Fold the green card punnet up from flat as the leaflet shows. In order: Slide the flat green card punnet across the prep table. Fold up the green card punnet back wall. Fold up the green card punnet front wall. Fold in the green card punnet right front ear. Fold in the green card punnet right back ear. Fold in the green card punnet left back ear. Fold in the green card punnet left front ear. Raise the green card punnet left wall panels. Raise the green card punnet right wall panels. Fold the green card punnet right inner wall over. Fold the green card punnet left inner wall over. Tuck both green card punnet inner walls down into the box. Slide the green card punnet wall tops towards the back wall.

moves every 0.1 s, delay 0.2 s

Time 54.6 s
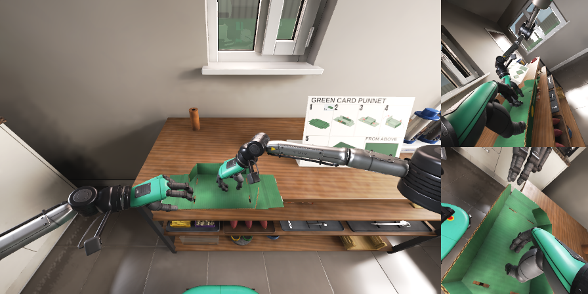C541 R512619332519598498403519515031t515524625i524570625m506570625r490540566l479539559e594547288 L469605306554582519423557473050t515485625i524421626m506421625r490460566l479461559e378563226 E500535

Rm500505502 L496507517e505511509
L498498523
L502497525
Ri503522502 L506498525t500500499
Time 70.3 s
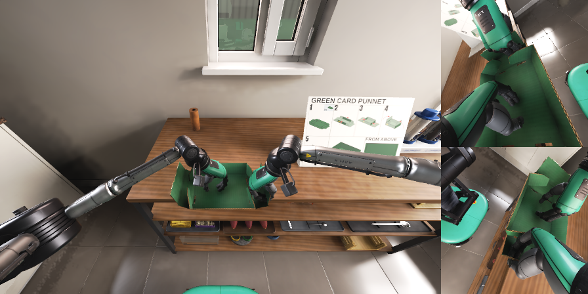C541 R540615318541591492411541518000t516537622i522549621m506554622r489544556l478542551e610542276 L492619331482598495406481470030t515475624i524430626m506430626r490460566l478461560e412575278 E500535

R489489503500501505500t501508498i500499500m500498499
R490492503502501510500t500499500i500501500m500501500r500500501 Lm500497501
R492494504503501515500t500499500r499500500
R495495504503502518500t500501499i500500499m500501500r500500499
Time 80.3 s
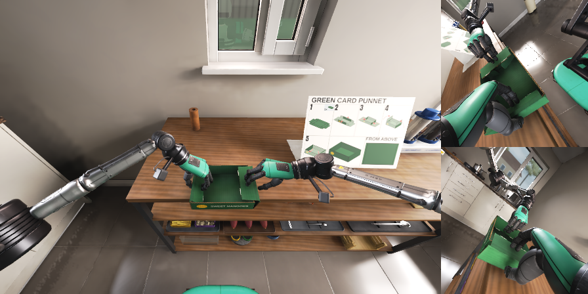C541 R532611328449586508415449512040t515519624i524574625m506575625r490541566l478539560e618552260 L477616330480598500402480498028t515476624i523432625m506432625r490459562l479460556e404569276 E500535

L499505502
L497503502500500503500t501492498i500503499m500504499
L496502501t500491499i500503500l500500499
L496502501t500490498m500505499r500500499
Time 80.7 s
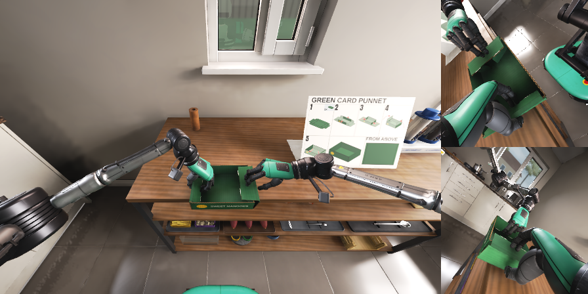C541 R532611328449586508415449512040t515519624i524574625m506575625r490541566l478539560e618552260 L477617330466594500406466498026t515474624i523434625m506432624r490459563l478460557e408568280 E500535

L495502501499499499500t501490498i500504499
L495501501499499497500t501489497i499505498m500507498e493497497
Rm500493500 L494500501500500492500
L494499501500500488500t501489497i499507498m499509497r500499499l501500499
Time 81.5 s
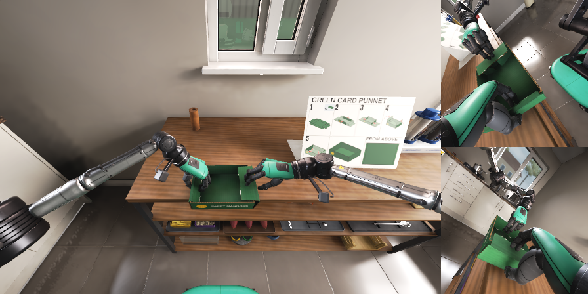C541 R532611328449586508415449512040t515519624i524574625m507575625r490541566l478539560e618552260 L475617330485599500401485498019t515468623i523434625m506433625r490459561l479460555e402568275 E500535

L494501501500500485500t502487496i499512496m500511496r500500499
Rm499492499 L495502501500500489500t502486496m499511496
L496501502500500494500t502486495i499513496m499512495r500499499
Lt502485495i498514496m499513495l500500499
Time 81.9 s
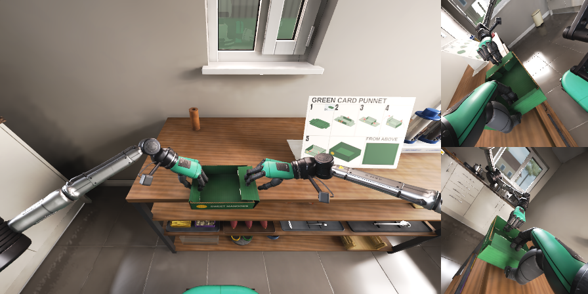C541 R532611328449586508415449512040t515519624i524574625m507575625r490541566l478539560e618552260 L474617330508600500400508498015t515465622i523435625m507435625r490459560l478459554e396571267 E500535

L498501501t502485495r500500499
Lt502484494i498515495m499514494
L500501502t501489496i499510497m500509496r500500499
L505500502499499502500t501497499i500502499m500502499r500499500
L510500501500500505500t500501500i500499500m500499500r500500501
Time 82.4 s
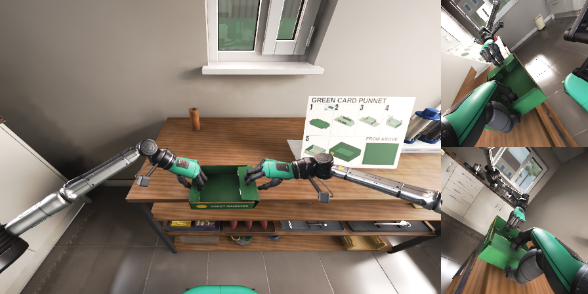C541 R532611328449586508415449512040t515519624i524574625m506575625r490541566l478539560e618552260 L474617330509600501400509498015t515465622i524436625m506436625r490458559l478459553e396571267 E500535

Rm499492500 L510501501500500511500i500497500m500498500r500500501
L508502501500500516500t500499499i500497500m500497500
L506503501499500518500i500498500
L505503501499500519500i500499500m500498500
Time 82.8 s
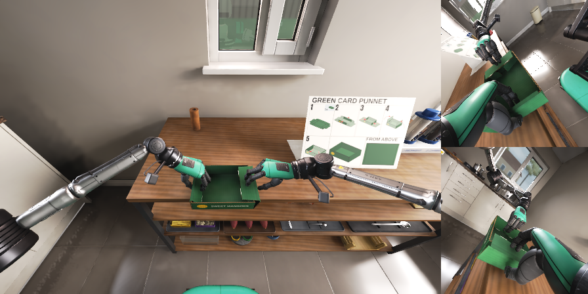C541 R532611329450586508415449512040t515519624i524574625m506574625r490541566l478539560e619552260 L477617330498600500400498498023t515472623i524434625m506434625r490458559l478459553e399571270 E500535

Rm500492500 L504503502500500519500t501493498i500499500
L503503502500500517500t501493499i500503499m500503499r500502506l501502506
L501502502500500510500t502480495i499510498m500511497r500501504l501501504
L499501501t503468488i498516495m499516494r499500500l500500501
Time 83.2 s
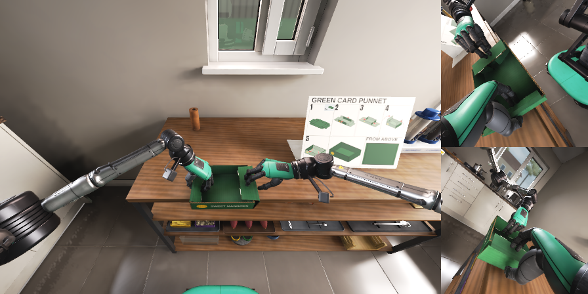C541 R532611328450586508415449512040t515519624i524574625m506575625r490541566l478539560e618552260 L477618330471596499404471498027t515473623i524432625m506431625r490458560l478459553e405568278 E500535

L497501501t503466486i498515495m499517493r500500497l501500498
L497501501t503467486i498515495m499518493r500500497l501500498
L499500501500500499500r500500497l501499498
L501499501500500497500t503472488i499511497m500511496l500500498
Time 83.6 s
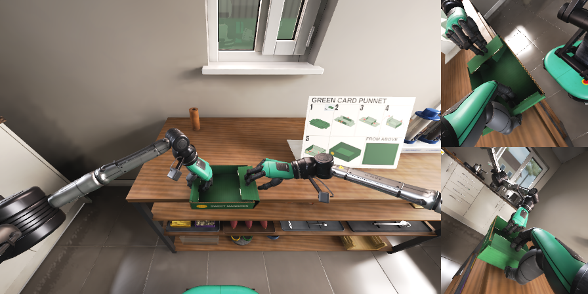C541 R532611329450586508415449512040t515519624i524574625m506574625r490541566l478539560e619552260 L475618330466594499406466498011t515466622i523441623m506440622r490459561l479461555e407568280 E500535

Rm500494500 L500498501500500492500t503473488i499509497m500509497r500499497l500500498
L499497501500501487500i499510497m500510497l500500498
L498498500500501484500t503472488i498512496m499512496r500499498
Rm499494500 L498498500500500483500t503472487i498514495m499513494l500499499
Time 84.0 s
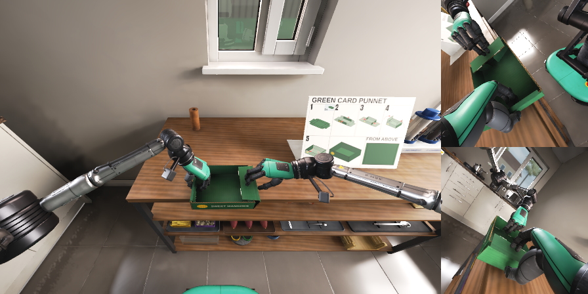C541 R532611329449586508415449512040t515519624i524574625m507574625r490541566l478539560e618552260 L474617330476597499403476498005t516462622i523442623m506442623r490459558l479460553e403568276 E500535

L498499500500500483500i497515494m499514493r499499498l500499499
L498499501500500484500e488502485
Rm500495500 L498500501500500485500
L498500501500500488500
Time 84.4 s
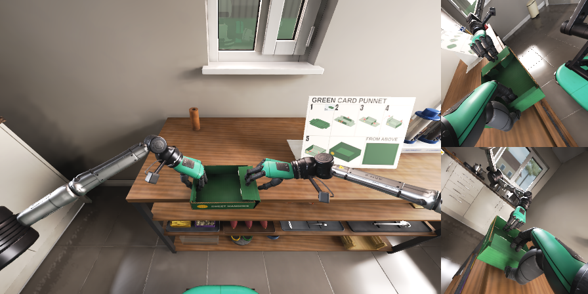C541 R532611329449586508415449512039t515519624i524574625m506574625r490541566l478539560e618552260 L474617330499600500400499498004t516461622i523442624m507442624r490458556l478459551e398570269 E500535

L499500501
L500500501500500498500
Rm499495501 Lt502475488i498517493m498516492r500499500l500499500
hold
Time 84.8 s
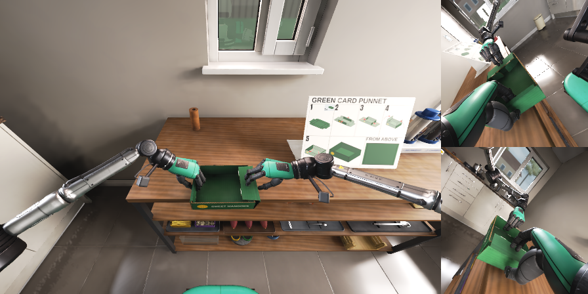C541 R532611329450586508415449512040t515519624i524574625m507574625r490541566l478539560e618552260 L474617330510600500400510498003t516460622i522441625m507441624r490458556l478459551e396571267 E500535

R501507500499500499500t500504500i500496500m500498500
R500502501499499500500t500505500i500495500m500500501
R500497501499498501500i500495500
R502492502500497504500t500501500i500499500m500499500
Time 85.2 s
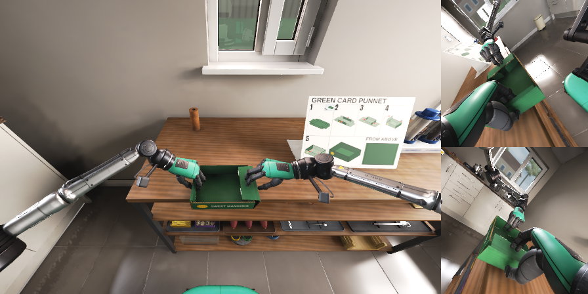C541 R532611329449586508415448512037t515521624i524573625m506575625r490541566l478539560e618552259 L474617330510599501401510498003t514460622i523442625m503442625r490457556l478458551e396571266 E500535

R506489502500496507500t500506499i499496500m500495499r500500499l501501499
R509490502501494510500t500508498i499496499m500494498r500500498l501501498
R511493503501493512500t501509498i499495499m500495499r500500497l501500497
R507497504501492511500t501507499i500496499m500496499r500500497l500500497 L500500500
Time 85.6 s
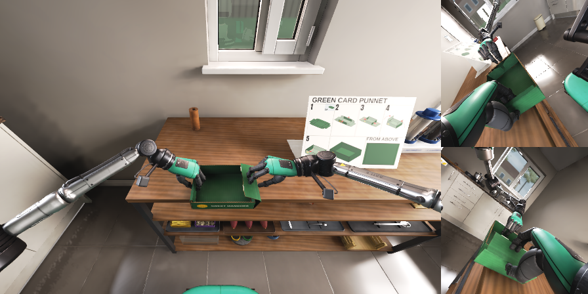C541 R533607329442582505419442508029t515526624i523569625m506571625r490541565l479539559e618552259 L474617330510599500401510498003t514460622i523442625m502442625r490457556l478458551e396571266 E500535

R500502503500493509500t500506499i500497499m500497499r500500497 Lt502475488m503516491
R492505503500495506500t499492502i501504501m500501501r500500502l500500502
R487507503i501506502r500500502l501499503
R484507501t498486503i501504501
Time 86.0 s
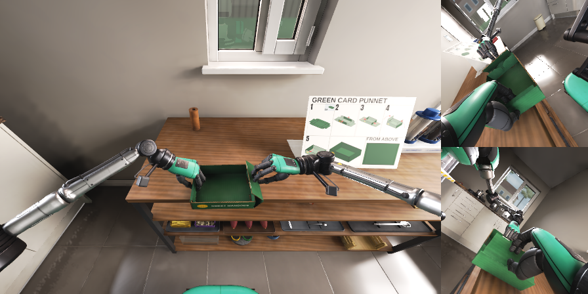C541 R535606330431572499428431499014t516536622i523564624m506566624r490540562l478539556e615557262 L474617330510600500401510498003t515460622i523442625m506442625r490457556l478458551e396571266 E500535

R483507500500500497500t497484503r500500502
R484506499500500495500t496481504
R487506500500500494500t496478504
Rt495475504r500500501
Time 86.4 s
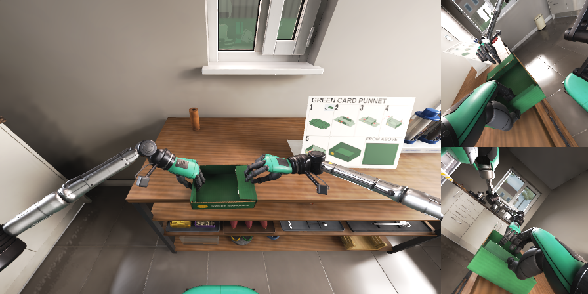C541 R528606331432573498427432498016t518538621i524568625m506568625r490540565l479538559e612558266 L474617330510600501401510498003t515460622i523442625m509442625r490457556l478458551e396571266 E500535

Rt495475504l500501500
Rt494474504
Rt494473504
R498510500t493472503
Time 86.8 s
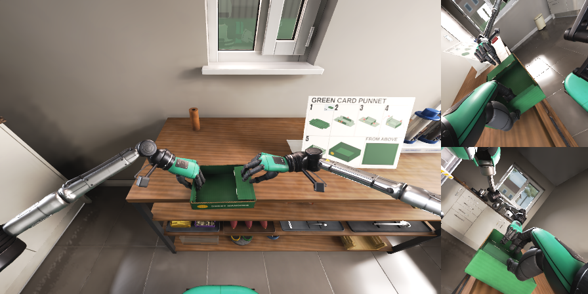C541 R527606331434575498425434498020t517533622i524568625m506568625r490540566l479539559e612558267 L473617330510600501401510498003t515460622i523442625m509442624r490457556l478458551e396571267 E500535

R498510500500501499500t493470502
R495512500500500494500t493469502
R492513500500500487500t493469502
R491514499500500482500t492469501
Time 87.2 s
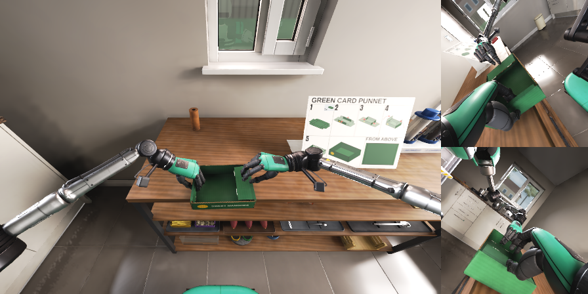C541 R526605331436577498423436498022t517531623i524568625m506568625r490540566l479539559e612557267 L473617330510600501401510498003t515460622i523442625m509442624r490457556l478458551e396571267 E500535

R492516499501500481500t492468501e499484510
R494517499501500482500t493468501
R496518500501500482500t494467501
R497519500500500481500t494466500 Lt501476489i498516493m496516490
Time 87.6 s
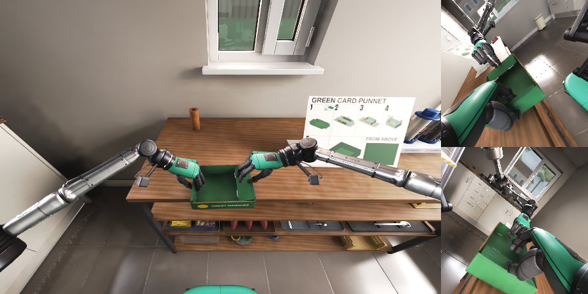C541 R524606331458591499409458498023t515530623i524568625m506568625r490540566l479539559e612549271 L474617330510599501401510498003t515460622i523442625m509442625r490457556l478458551e396571267 E500535

R498520500500500481500t494465500
R500521500500500482500t495464500
R501521500501500482500
R503523500500500482500t496465500
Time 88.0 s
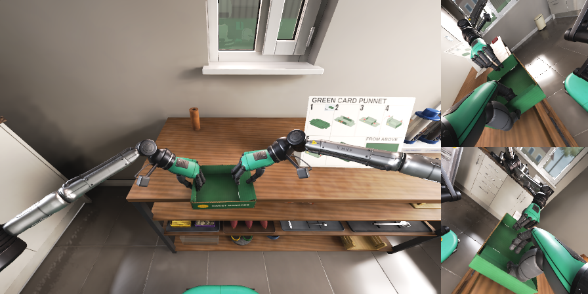C541 R522608331484599499401484497025t514528623i524568625m506568625r490540566l479539559e609541278 L474617330510599501401510498003t516460622i525442625m510442624r490457556l478458551e396571267 E500535

R504523500500500482500
R506523500500500482500 Li496515493m495517490
R505518501500500482500t499469499 Lt500479490i495518492m495520489
R505515500500501482500t500471499
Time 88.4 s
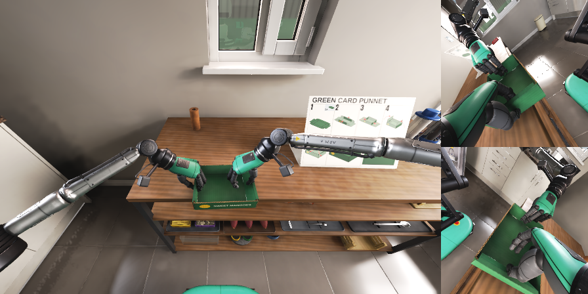C541 R521612330510599500401510497030t512523624i524568625m506568625r490540566l479539559e601535284 L475617330511599501401511498003t517458621i525439625m510440625r490457556l478458551e396571267 E500535

R506514500501501482500t501472499
R508513500501500487500t503490500i500496500m500496500 Lt502481491i497520491m502519489
R510511500t503494500
R512509500t503496501i500496500m500496500
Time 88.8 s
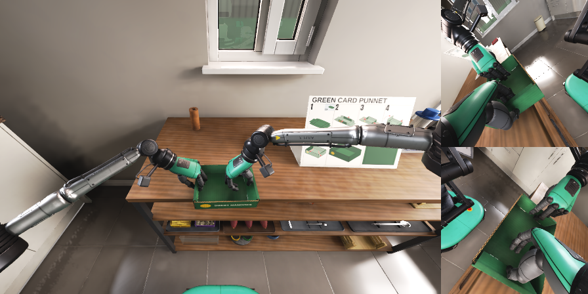C541 R521615330534594501406534498030t512522624i524568625m506568625r490540566l479539559e592530291 L475617330511599500401511499003t514457621i523439625m502440625r490457556l478458551e397571267 E500535

R511507500t502497502i500496500m500496500
R509506499t501497502i500496500m500496500
R508506499499501502500t501497502i500495500m500496500
R508504499499501506500t501497502i500495500m500495500
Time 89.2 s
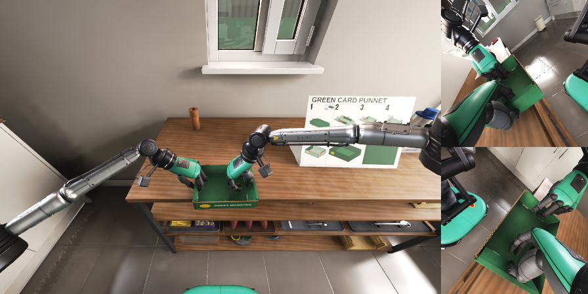C541 R522615331535594501406535498016t514532622i524563625m506563625r490540566l479539559e592530291 L475617330511599501401511499003t515458621i524440625m502440625r490457556l478458551e396571267 E500535

R508502500499500511500t501496503i499495500m500496500
R508502500499500515500t500495503i499495500m500495500
R508502500500500517500t500495503i500495500m500495500
R508503499500500517500t500496503i500495500m500495500
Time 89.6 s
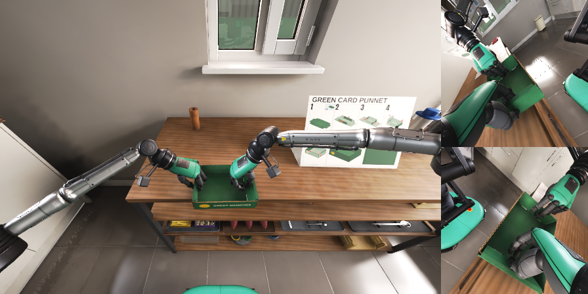C541 R524615330522598500402522497001t515540622i524556625m506557625r490540566l479539559e599533286 L475617330511599500401511498003t514458622i524440625m502440625r490457556l478458551e396571266 E500535

R509504499499501517500t500497503i500496500m500495500 Lt501481491m502519489
R509506500499501516500t500497503
R508507500499501514500t500498502
R507507500499500510500t500496501i499496498
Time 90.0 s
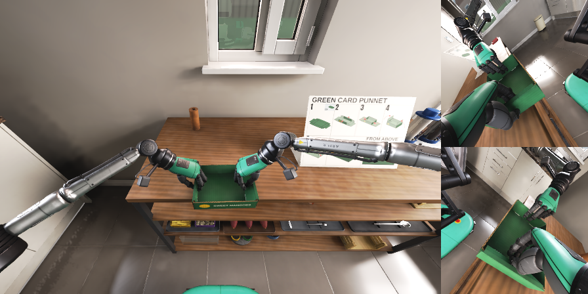C541 R525614330499600500400499498000t515546622i524553626m506553626r490540566l479539559e606539280 L475617330511599501401511498003t517458622i525440625m511441624r490457556l478458551e396571266 E500535

Rt500498500i499494498m500495497r500500498l500500498
Rr500500497
Rt500497501r500500497l500500497
Rr500500498
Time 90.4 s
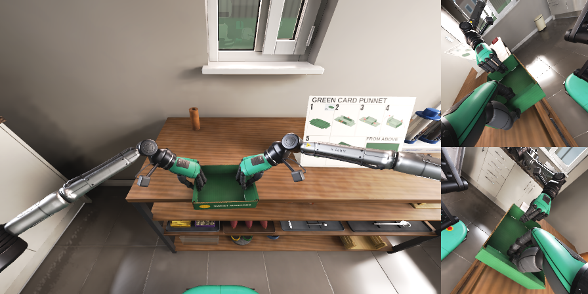C541 R525614331490600500400490497000t515548622i525553626m507554626r490540565l479539558e608542278 L475617330511599501401511498003t517458622i525440625m510441624r490457556l478458551e396571267 E500535

R511500500500501504500t500492502i499500500m499500499
R519488501499501508500t500479503i501511501m500512501r500500501l501500501
R526477502499501512500t501473503i500522500m500519500r500500502l501499502
R529472502500502514500t500466504m500522500l500500503
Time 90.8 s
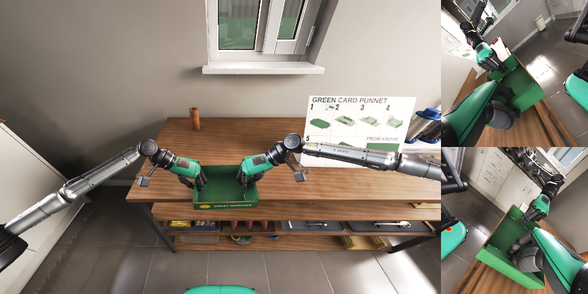C542 R526613330487599500401487498000t516550621i525555627m507556626r490540563l478539556e609542276 L475617330511599500401511498003t517458622i525440625m510440624r490457556l478458551e396571266 E500535

R532473501500503515500t499460504i499515499m499515499r500500502l500500502
R532475500500503517500t498476501i498508499m499508499
R535485500500504518500t499494500 Lt499477490i496516493
R537496500500505519500t499503500
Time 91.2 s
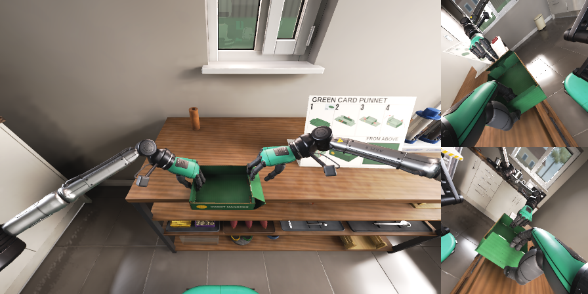C542 R539600331465594501406465501052t516511624i524578626m506579626r490540565l479539559e618542264 L474617330510599500401510498003t515461622i524443624m510442624r490457556l478458551e396571266 E500535

R534508499500505517500
R528516499500504515500 Lt502476489
R521522499501504514500t500501500
R516524499501505513500
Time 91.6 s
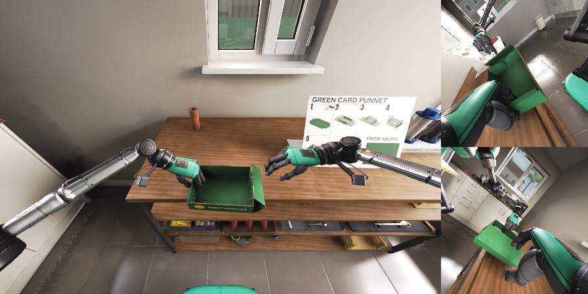C541 R552601330443582504418443506051t515514624i523580626m506580626r490540566l479539559e621546256 L473617330510600500401510498003t514461623i522444624m509443623r490457556l478458551e396571266 E500535

R510518498501503508500
R504508499
R500501500500500501500
hold
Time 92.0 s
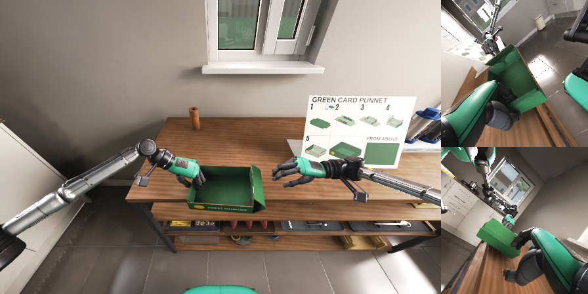C542 R556608330434575508426433508051t515514624i523580626m506580626r490540566l479539559e620550256 L474617330510600500401510498003t514461622i522444624m509443623r490457556l478458551e396571266 E500535

Lt504475489i499514494m495518490
R500500500t500501500i500499500m500498500
R496501500500499500500t500507500i500493500m500493500e499498504 L500500500500498501500
R491502501500498501500t500508500i500492500m500492500 L501500500500497502500i497512495
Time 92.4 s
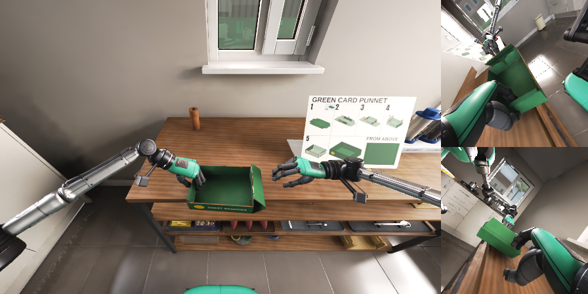C541 R556608330433574508426433509051t515514624i523580626m506580626r490540566l479539559e620551256 L474617330510599500401510498003t515461623i524444624m510443624r490457556l478458551e396571266 E500535

R488503502500497502500t501511499i500494499m500495499r500500499 L501500499500496503500
R487503502500496502500t500501500i500497500m500498500r500500501 L501500500500495504500
R488503502500496501500t500503500i500496500m500496500 L501500500500495504500
R488503502500497501500t500508499i500495499m500495499r500501500 L501500500500496503500
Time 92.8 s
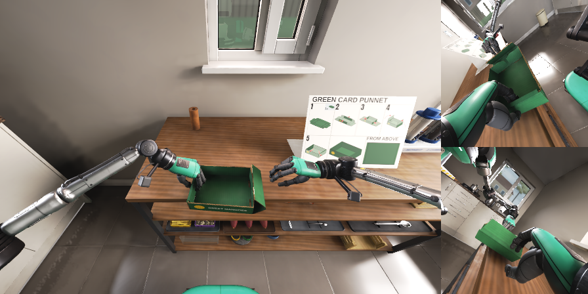C542 R551609330432573505427431505033t515524624i523572625m506572625r490540565l479539559e618552259 L474617330505600501400505492003t515462623i525444624m510443624r490457556l478458551e395570266 E500535

R488503501500497502500t500499500i500499500m500499500r500501500 L500500500500497502500
R487503502500496502500t500502500i500498500m500499500r500500499 Lt504474488i496511495m495519489
R485502501500496501500t501510498i500494499m500494499r500500498l500500499
R482501500500496500500t499500500i500499500m501500500r500499500l500500501
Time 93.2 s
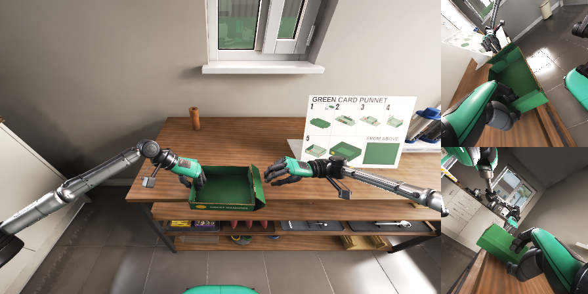C542 R546610331430571501429430502029t515525624i523568625m506569625r490541566l479539559e615555263 L474617330502600501401502488003t515462623i525444624m509442624r490457556l478458551e395569266 E500535

R481500499500497500500t500497500i500502500m500501500r500500501l500500501 Lt505474488i497513494m499516491
R482499500t499494501m500503501 Lm500515492
R483498500i500503501
R485496499
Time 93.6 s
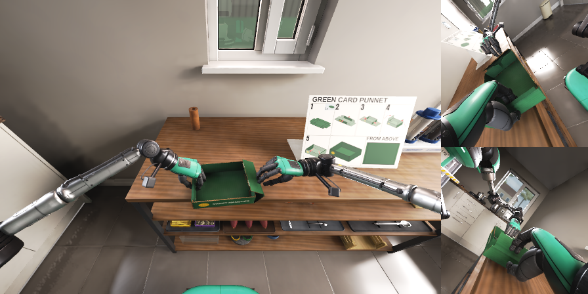C542 R540610331430571498429430499026t515527624i523567625m506568625r490540566l478539560e613556266 L474617330502600501401502488003t514462623i523443624m505443624r490457556l478458551e395569266 E500535

R486494499 Li498514494m498516491
R488493499i500499499
R489495500
R488497500500500499500 Lm503512494
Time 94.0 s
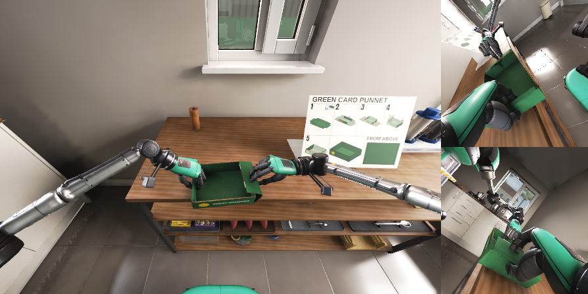C542 R533608331430571498429430499029t515525624i523569626m506569625r490540566l478539560e612556267 L474617330502600501401502488003t514462623i523443624m502443624r490457556l478458551e395569266 E500535

R487498499500500496500t501501500
R486499499501500494500i500500501
R490499499501500496500 Lt504474488m500514492
hold
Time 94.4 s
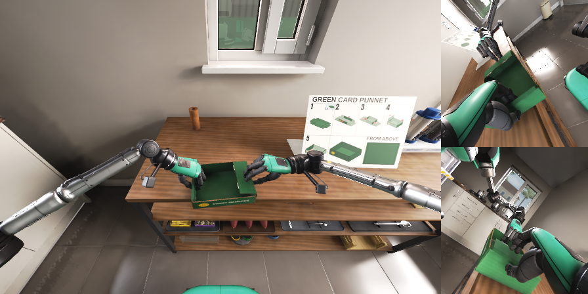C542 R528608331433574498426433499029t515524624i523568625m506569625r490540566l478539560e612555268 L474617330502600501401502488004t515462623i523443624m505443624r490457556l478458551e395569266 E500535

R497501500500500500500t501505500
Rt501506500
Rt501507500 Lt503473487i498513494m502512493
R497502499500497496500t500508499
R497502499500493490500t500508499
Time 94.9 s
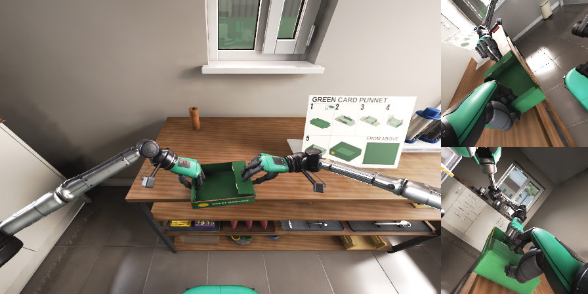C542 R527607331435576499424435498032t515522625i523568626m506569625r490540566l478539560e612554268 L473617330502600501401502488003t515462623i523444624m503444624r490457556l478458551e395569266 E500535

R496503499500492485500t500508499 Lm499514492
R496503499501494483500
R495504499502497482500
R494505498502499482500e497481509
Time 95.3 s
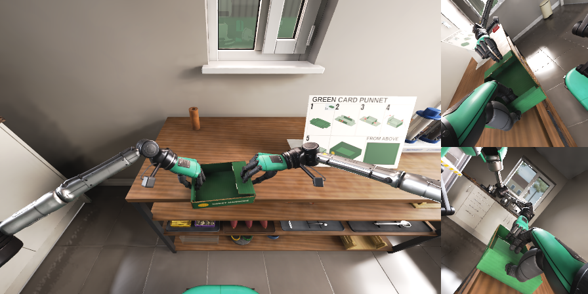C542 R527608331445584495417445493028t515525625i523568626m506569625r490540566l478539560e611551271 L473617330502600501401502488003t516462623i524444624m506444624r490457556l478458551e395569266 E500535

R494506498502500482500e495479511 Li497512494m501513493
R494507498502500481500t501504499e493481512
R494508499502500481500
R495508499502500481500m501499500 Lt502473487i497513494m498514492
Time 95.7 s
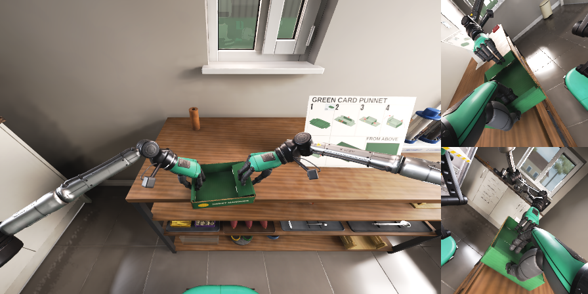C541 R527610331472596497405472489027t515526625i523568626m506569625r490540566l478539560e609541277 L473617330502600501401502488003t515462623i524444624m506444624r490457556l478458551e395570267 E500535

R496507498502499481500
R496507498502499481500
R496508499502500481500 Lm502512493
R497509499502500481500
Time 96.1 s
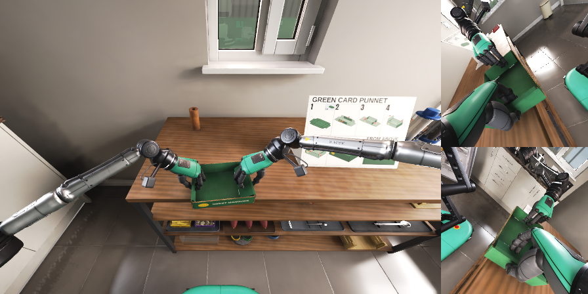C541 R526613331496600499401496489028t515525624i523568626m507568625r490540566l478539560e605536281 L473617330502600501401502488003t515462623i524444624m503444624r490457556l478458551e395569266 E500535

R497509499503500481500i501501500m499500500
R497508499503500482500i501498499m499499499
R499506500502500487500t501517495i499491497m499492497r500500498l501500498
R502504500t503530490i498485496m499486495r500500497l501500497
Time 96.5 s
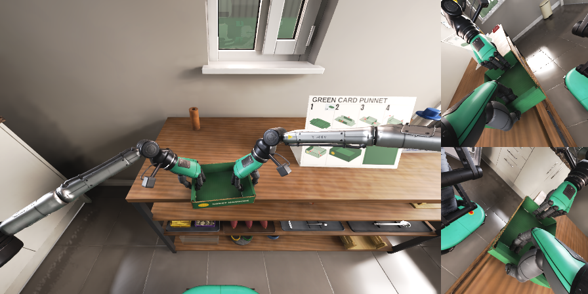C541 R526615331523597502403523489028t515525625i524568626m507568625r490540566l478539560e597528288 L473617330502600501401502488003t515462623i524444624m506444624r490457556l478458551e395569266 E500535

R503502500500500498500t504538485i497483495m499484494
R503501500i498486496r500500497l501500497
R503501500500500500500r500500497
R502501500500500501500t504531486l501500498
